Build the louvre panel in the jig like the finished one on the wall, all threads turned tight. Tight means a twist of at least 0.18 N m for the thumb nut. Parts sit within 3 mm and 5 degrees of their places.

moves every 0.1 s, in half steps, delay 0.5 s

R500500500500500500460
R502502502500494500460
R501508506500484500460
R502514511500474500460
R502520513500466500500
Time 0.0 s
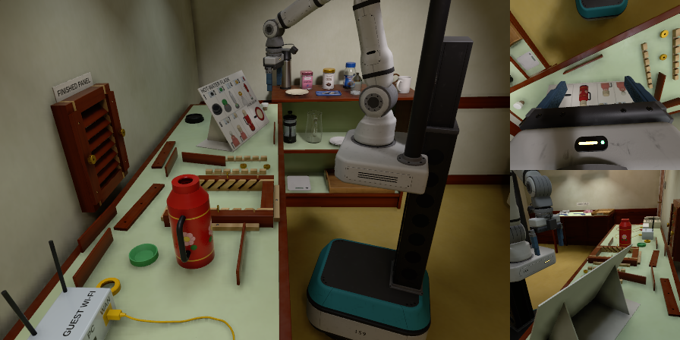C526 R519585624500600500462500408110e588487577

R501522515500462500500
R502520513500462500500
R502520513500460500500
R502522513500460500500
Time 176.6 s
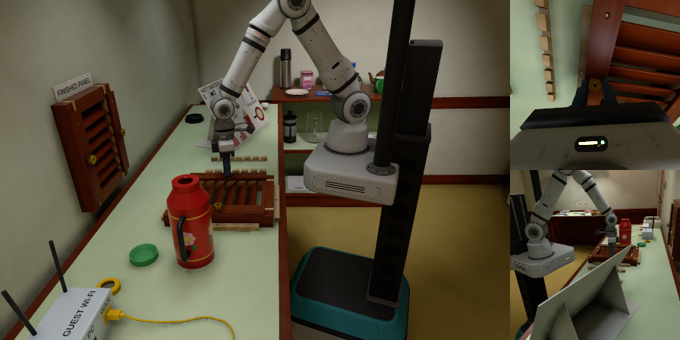C526 R472633519500600500498500400024e526501534

R500498500500612500500
R500498500500612500500
R500498500500614500500
R500498500500614500500
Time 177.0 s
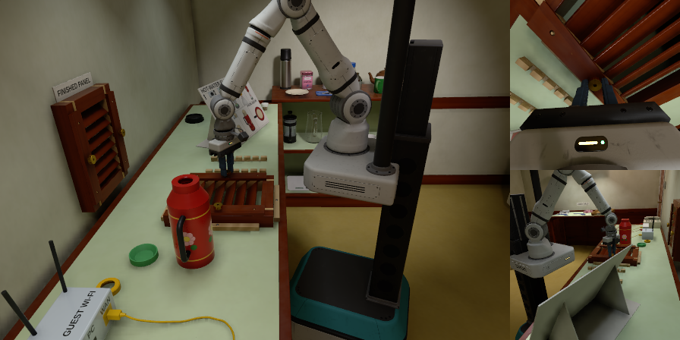C526 R472633519500600500418500442024e526501534

R500498500500612500500
R500498500500610500510
R500498500500594500508
R500498500500568500500
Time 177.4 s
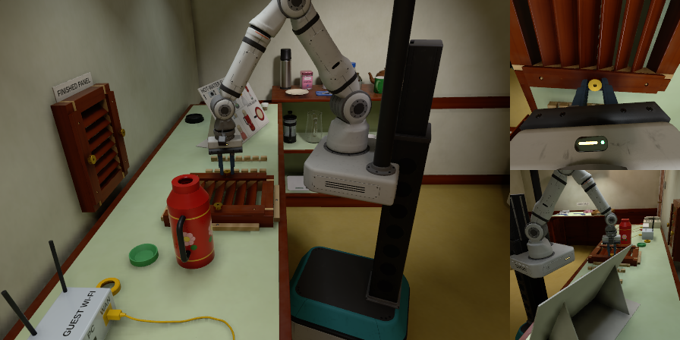C526 R472633519500600500402500522024e526501533

R502500500500522500500
R500500500500478500500
R500500500500436500500
R500500500500408500500
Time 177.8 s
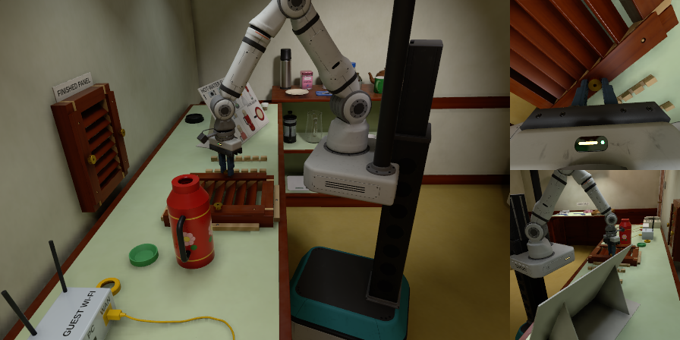C526 R472633519500600500437499578034e526501533

R502500500500398500500
R500498500500396500500
R500498500500394500500
R500500500500394500500
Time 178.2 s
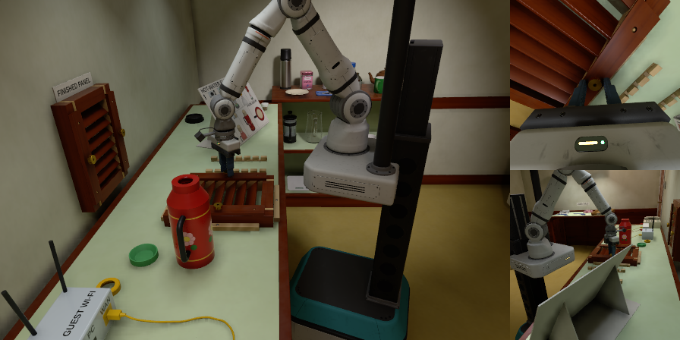C526 R472633519500600500430499572032e526501533

R500500500500396500500
R500500500500396500500
R500500500500396500500
R502500500502396500500
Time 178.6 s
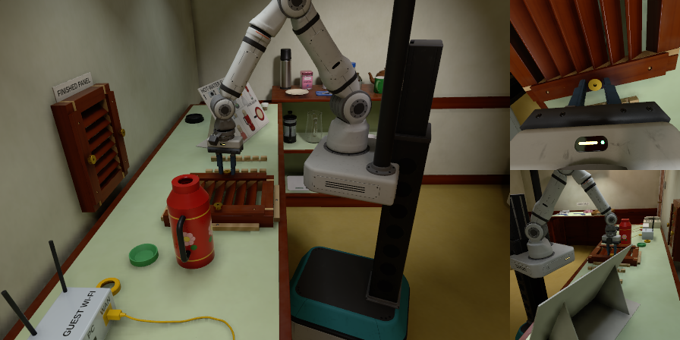C526 R472633519499600500400499503032e527501534

R500500500502396500500
R500500500500394500500
R500500500500394498500
R500498500500396500500
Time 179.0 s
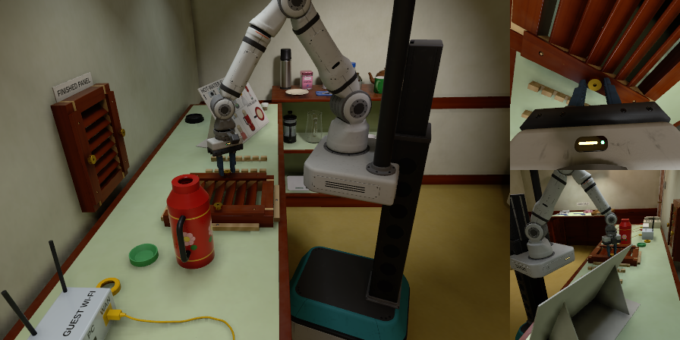C526 R472633519499600500433499425032e526501534

R500498500500396500500
R500500502500396500500
R500500500500396500500
R500500500500396500500
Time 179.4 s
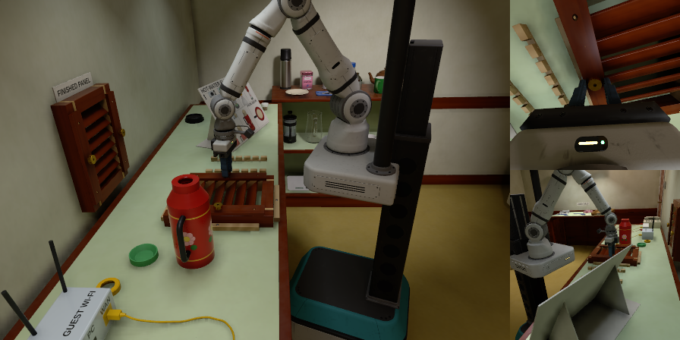C526 R472633519500600500505500400032e526501533

R502498500500394500500
R500500500500394500500
R500500500500396500500
R500500500500396500500
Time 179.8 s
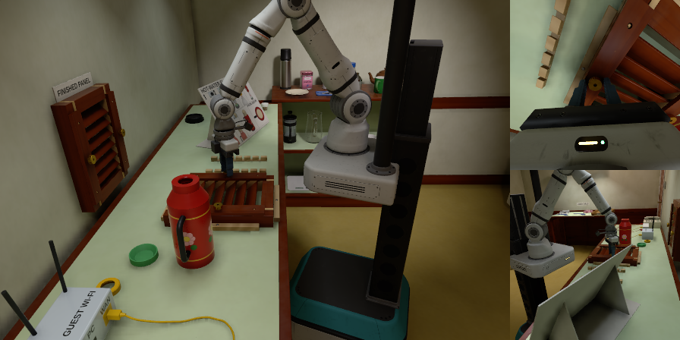C526 R472633519500600500573500432032e526501534

R500500500500396500500
R500500500500396500500
R500500500500394500500
R500498500500394502500
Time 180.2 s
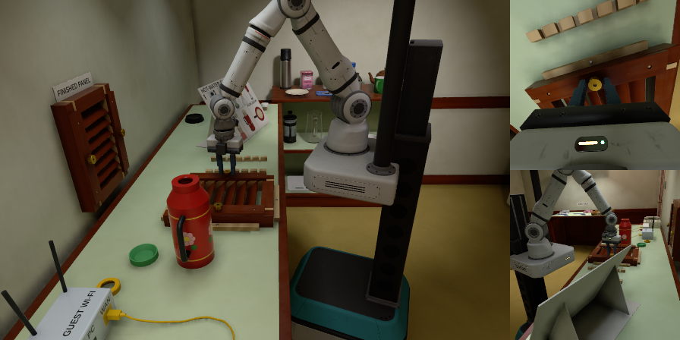C526 R472633519500600500600500503032e526501534

R500498500500396502500
R500500500500398500467
R500500500500412500500
R500500500500430500500
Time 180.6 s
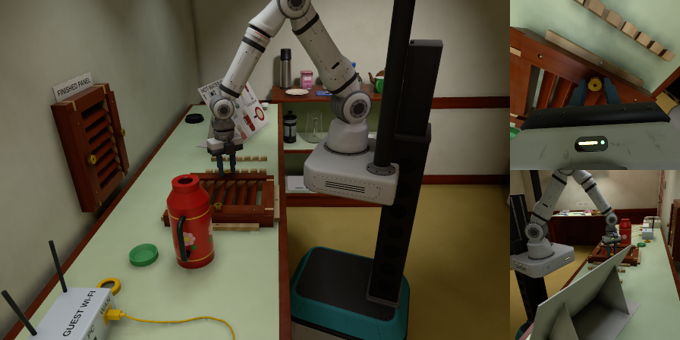C526 R472633519501600500569500572032e526501533

R502498500500460500500
R502500500500486500500
hold
hold
